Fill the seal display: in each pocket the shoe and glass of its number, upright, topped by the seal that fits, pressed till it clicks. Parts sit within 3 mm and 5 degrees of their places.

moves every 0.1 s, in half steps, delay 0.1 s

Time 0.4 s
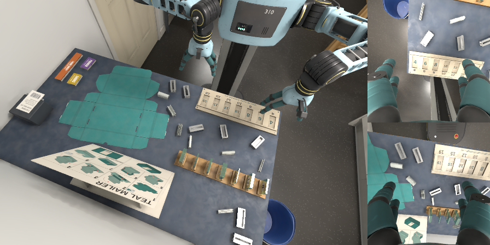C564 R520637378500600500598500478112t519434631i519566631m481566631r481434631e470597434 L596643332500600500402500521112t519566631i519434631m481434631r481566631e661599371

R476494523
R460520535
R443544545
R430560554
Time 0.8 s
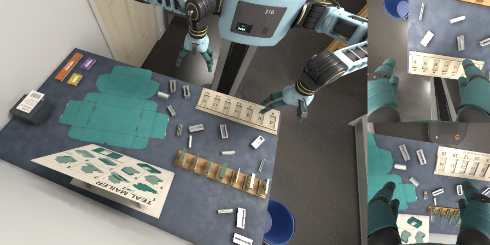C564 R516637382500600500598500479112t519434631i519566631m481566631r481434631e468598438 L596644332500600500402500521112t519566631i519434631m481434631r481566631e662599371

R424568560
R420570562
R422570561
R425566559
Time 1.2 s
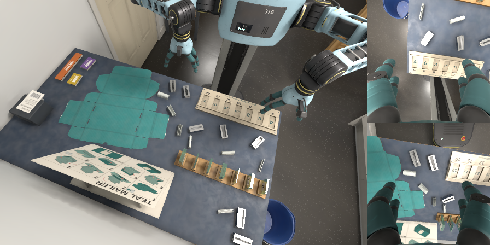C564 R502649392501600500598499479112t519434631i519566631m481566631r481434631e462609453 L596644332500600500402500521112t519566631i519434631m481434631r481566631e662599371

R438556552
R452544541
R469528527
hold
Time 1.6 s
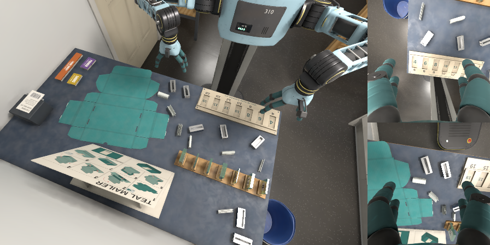C564 R491659401501600500598499479112t519434631i519566631m481566631r481434631e462619470 L596644332500600500402500521112t519566631i519434631m481434631r481566631e662599371

hold
hold
hold
hold
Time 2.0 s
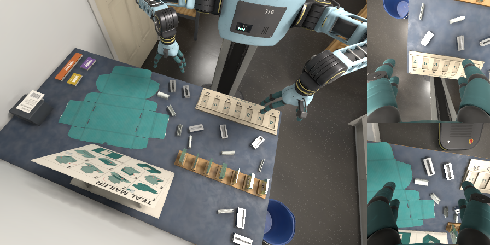C564 R490659401500600500598500479112t519434631i519566631m481566631r481434631e462619471 L596644332500600500402500521112t519566631i519434631m481434631r481566631e662599371

hold
R504498502 L505498504
hold
hold
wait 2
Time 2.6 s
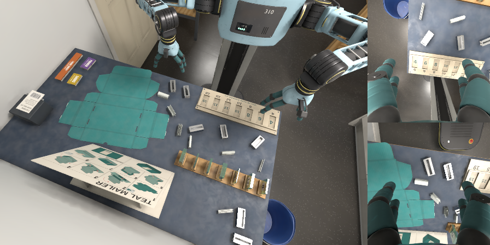C564 R490659401500600500598500479112t519434631i519566631m481566631r481434631e462619471 L597643332500600500402500521112t519566631i519434631m481434631r481566631e662599371

B503497494
B511490479
B521482462
B526477453
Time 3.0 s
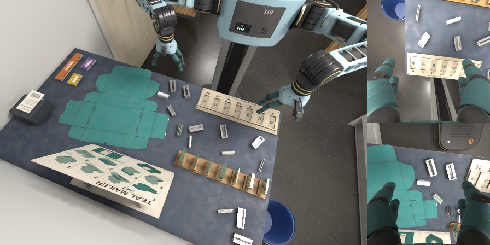C564 R487658403499600500597501475112t519434631i519566631m481566631r481434631e460619472 L590643330499600500403499525112t519566631i519434631m481434631r481566631e658599368

B524479456
B516486470
hold
hold
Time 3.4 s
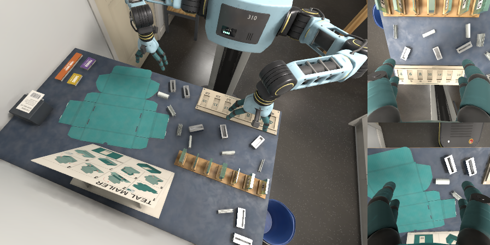C564 R468660407501600500594499465112t519434631i519566631m481566631r481434631e452619481 L563644324501600501406501535112t519566631i519434631m481434631r481566631e636599354

hold
hold
R491504496
hold
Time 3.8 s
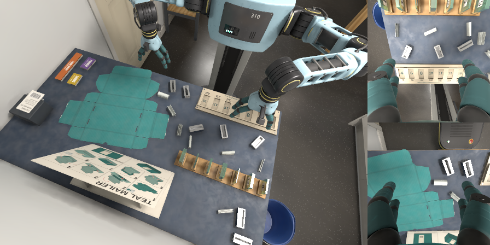C564 R471659408500600500594500465112t519434631i519566631m481566631r481434631e452619481 L566643325500600500406500535112t519566631i519434631m481434631r481566631e636599354

hold
hold
hold
hold
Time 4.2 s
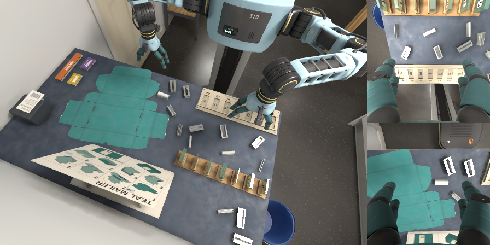C564 R470659408500600500594500465112t519434631i519566631m481566631r481434631e452619481 L566643325500600500406500535112t519566631i519434631m481434631r481566631e636599353

hold
hold
L500518507500496500500
L495540512500492500500t500494500i500506500m500506500r500494500
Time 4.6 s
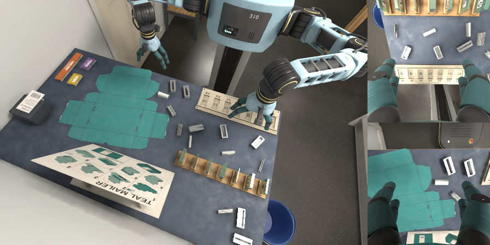C564 R470659408500600500594500465112t519434631i519566631m481566631r481434631e452619481 L566644324500600500406500535112t519566631i519434631m481434631r481566631e636599353

L490572519500482500500t500488500i500512500m500512500r500488500
L483594523498476501500t500488500i500512500m500512500r500488500
L481612527498470501500t500489500i500511500m500511500r500489500
L478620531498468501500t500489500i500511500m500511500r500489500
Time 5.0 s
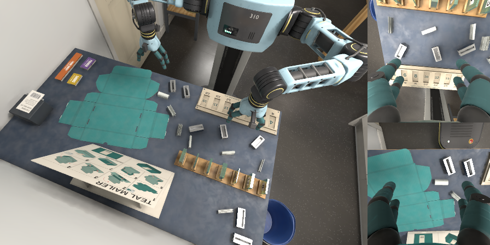C564 R470659408500600500594500465112t519434631i519566631m481566631r481434631e452619481 L563656327501600500403501525092t519554631i519445631m481445631r481555631e636603352

L479622533501466502500t500489500i500511500m500511500r500489500
L479622533501468502500t500489500i500511500m500511500r500489500
L480618530501470502500t500489500i500511500m500511500r500489500
L481610527499476503500t500489500i500511500m500511500r500489500e476542495
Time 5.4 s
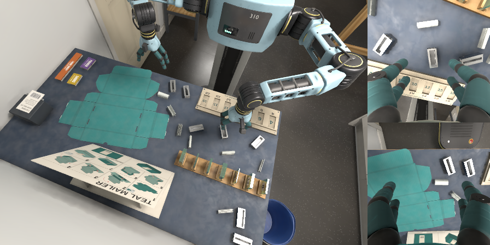C564 R470659408500600500594500465112t519434631i519566631m481566631r481434631e452619481 L559677333501600500400501505067t519540631i519457631m481457631r481543631e633611351

L489590520498484501500t500495500i500510500m500510500r500490500e480530498
L494566513498492501500t500495500i500505500m500505500r500495500
L500538507t500499500i500501500m500501500r500499500
Lt500493498i500508498m500508498r500492498
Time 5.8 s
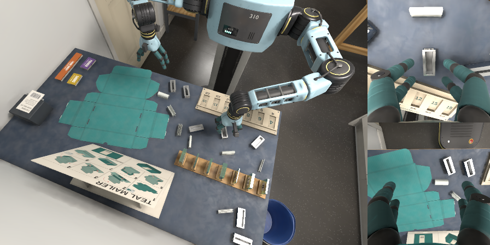C564 R470659408500600500594500465112t519434631i519566631m481566631r481434631e452619481 L557693336501600500400501496049t519532631i519467632m481467632r481533632e629617350

Lt500499500i500501500m500501500r500499500
Lt500494499i500509498m500509498r500491498
Lt500502500i500499500m500499500r500501500
L501502502t500502500
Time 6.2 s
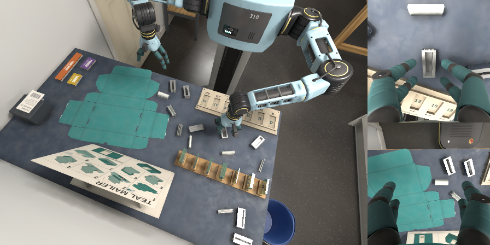C564 R470659408500600500594500465112t519434631i519566631m481566631r481434631e452619481 L557694336500600500400500496039t519527631i519472630m481472630r481528630e629618350

L501518502
L501536502501498502500
L501546502
L503546501
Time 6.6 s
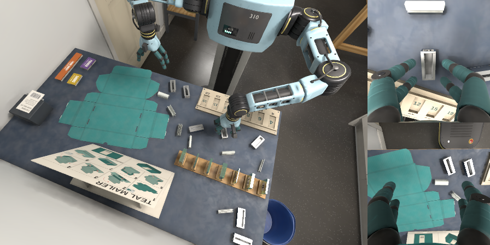C564 R470659408500600500594500465112t519434631i519566631m481566631r481434631e452619481 L557698336500600500400500495044t519530631i519470631m481470631r481530631e629619350

L503532501498498501500
hold
hold
Lt500495500i500504500m500504500r500496500
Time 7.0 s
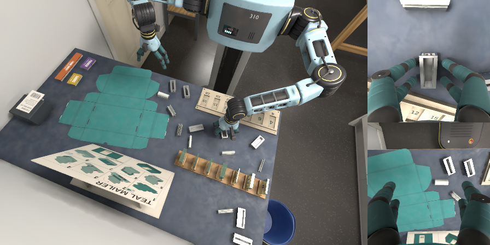C564 R470659408500600500594500465112t519434631i519566631m481566631r481434631e452619481 L557703336500600500400500494044t519530631i519470631m481470631r481530631e628622350

hold
Li500504500m500504500r500496500
Lt500496500i500504500m500504500r500496500
Lt500496500i500504500m500504500r500496500
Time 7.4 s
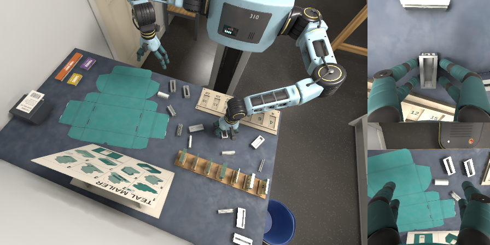C564 R470659408500600500594500465112t519434631i519566631m481566631r481434631e452619481 L557703336500600500400500494036t519526631i519473631m481473631r481527631e628622350

Lt500496500i500504500m500504500r500496500
Lt500496500i500504500m500504500r500496500
Lt500496500i500504500m500504500r500496500
Lt500501500i500499500m500504500r500496500
Lt500499500i500501500m500501500r500499500
Lt500492497i500512496m500512496r500489496
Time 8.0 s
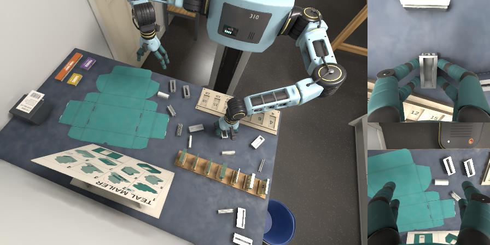C564 R470659408500600500594500465112t519434631i519566631m481566631r481434631e452619481 L557703336500600500400500494029t519522631i519477631m481478631r481521631e628622350

Lt500484494i500523491m500522491r500478491
L504496502t500481492i500529487m500529487r500472487
L502478503
L501460509500502500500
L497454527500508500500
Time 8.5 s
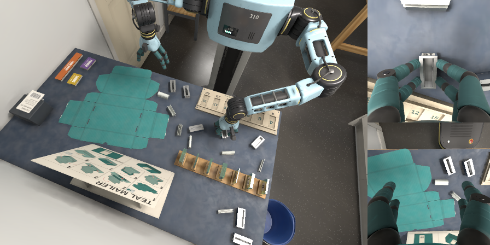C564 R470659408500600500594500465112t519434631i519566631m481566631r481434631e452619481 L557701336500600500400500494024t519519630i519479630m481480630r481520630e628621350

L495460551500514500500
L488470583500524500500
L482478609502534499500
L479484625502542499500
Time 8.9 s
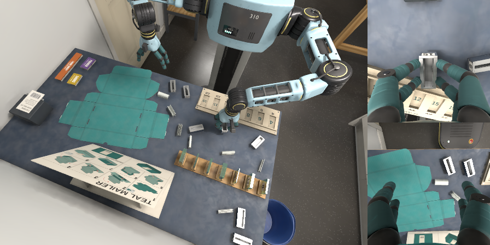C564 R470659408500600500594500465112t519434631i519566631m481566631r481434631e452619481 L555695343499600499400499501024t519519630i519479630m481480630r481520630e629618350

L480488629502544499500
L481492624500540500500
L485496610500534500500
L489508582503522501500
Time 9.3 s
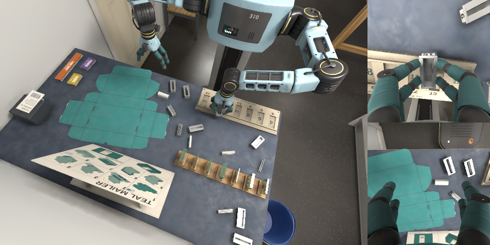C564 R470659408500600500594500465112t519434631i519566631m481566631r481434631e452619481 L551693365500600499403500526024t519519630i519479630m481480630r481520630e624617350

L493520552503512501500e470506504
L497520527
hold
hold
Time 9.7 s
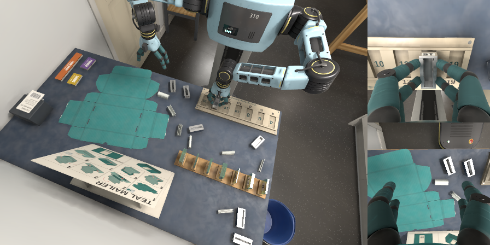C564 R470659408500600500594500465112t519434631i519566631m481566631r481434631e452618481 L550695376500600500406500535024t519519630i519479630m481480630r481520630e618618351

hold
L503498501
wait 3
L502498499
hold
hold
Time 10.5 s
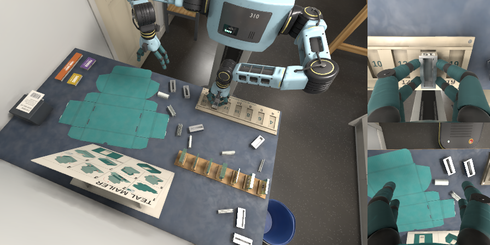C564 R470659408500600500594500465112t519434631i519566631m481566631r481434631e452618481 L550696376500600500406500535024t519519630i519479630m481480630r481520630e618618351

hold
L504504500505502504500
L504508500510502506500
L506512499511502507500
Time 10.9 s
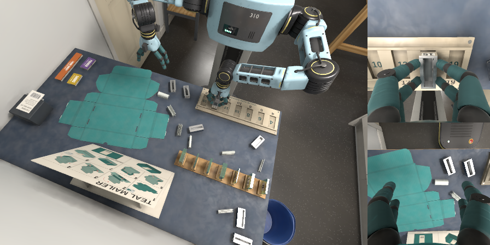C564 R470659408500600500594500465112t519434631i519566631m481566631r481434631e452618481 L550696376498600502407497536024t519519630i519479630m481480630r481520630e620619351

L506510499
L505508497505500504500
L504504495500500500500
L502506499493500495500
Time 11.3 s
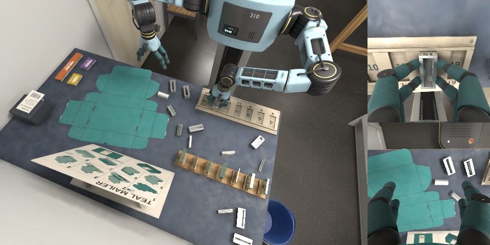C564 R470659408500600500594500465112t519434631i519566631m481566631r481434631e452618481 L550698375496600506407494536024t519519630i519479630m481480630r481520630e622620350

L499508503487500489500
L500510504487500489500
L499510503
L501506502
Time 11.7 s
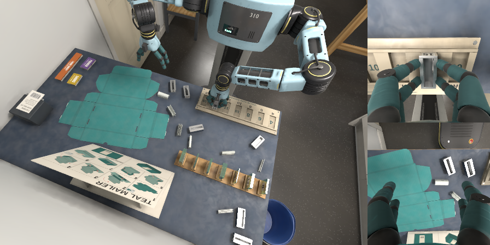C564 R470659408500600500594500465112t519434631i519566631m481566631r481434631e452618481 L550699376501600500407501536024t519519630i519479630m481480630r481520630e618620351

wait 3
L503500501t500487496i500521492m500521492r500479492
Lt500496499i500508498m500508498r500493498
Lt500501500i500499500m500499500r500501500
Lt500503500i500497500m500497500r500503500
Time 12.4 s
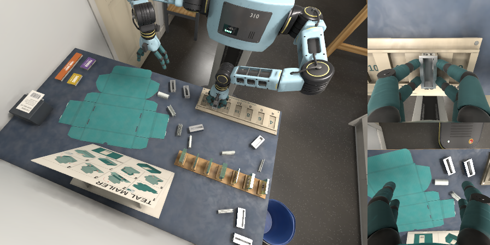C564 R470659408500600500594500465112t519434631i519566631m481566631r481434631e452618481 L550700376501600500407501536025t519520630i519478631m481479631r481520630e617620351

Lt500505500i500495500m500495500r500505500
Lt500507500i500494500m500494500r500506500
Li500496500
hold
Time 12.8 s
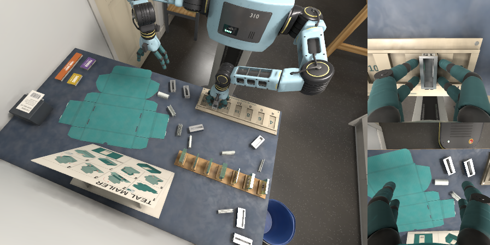C564 R470659408500600500594500465112t519434631i519566631m481566631r481434631e452618481 L550700375501600499407502536037t519526630i519473631m481474631r481526631e617620351

L501496502
L500478500t500500501
L498460497500502500500t500502500i500497500m500498500r500503500
L490454483501512502500t500502500
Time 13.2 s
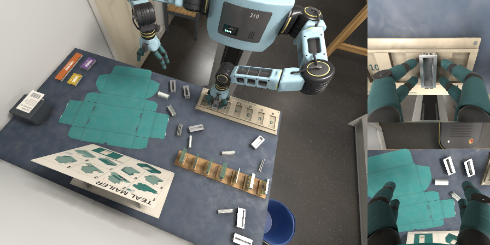C564 R470659408500600500594500465112t519434631i519566631m481566631r481434631e452618481 L549698375501600499407502536040t519528631i519472631m481472631r481528631e617620351

L479462468502524503500t500502500m500498500
L470478455501534502500
L464488449501542502500
L461494448498546501500
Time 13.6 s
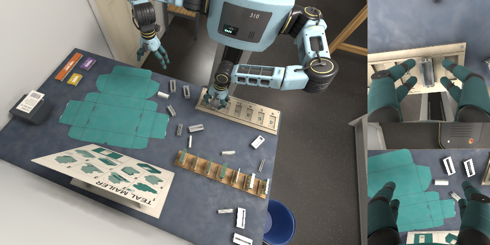C564 R470659408500600500594500465112t519434631i519566631m481566631r481434631e452618481 L545692369501600500415500552045t519530631i519470631m481470631r481530630e616617351

L460494447499548503500
L462494446498546501500
L462496446498546501500
L462496446498546501500
